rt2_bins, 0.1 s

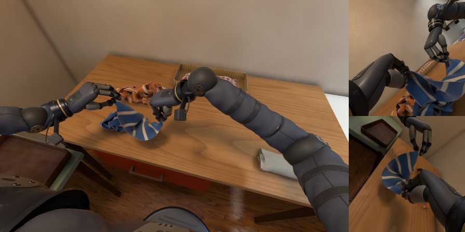R 428 148 977, 1 7 -100, 11 99 7, 0, tips 15 40 125, 22 52 126, 4 50 125, -12 48 122, -27 49 109. L 425 315 1024, 60 -46 -65, -52 39 -76, 0, tips 16 -46 122, 20 -59 126, 4 -56 125, -12 -52 122, -28 -53 109. Base. Head 15 52. Camera 123 20 1407, 60 16 -79, 26 -97 0

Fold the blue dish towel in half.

0 130 123 137 131 126 121 255 128 128 128 128 128 128 128 128 128 128 128 128 128 128 128 130 126 135 131 131 128 255 128 128 128 128 128 128 128 128 128 128 128 128 128 128 128 128 128 128 128 128
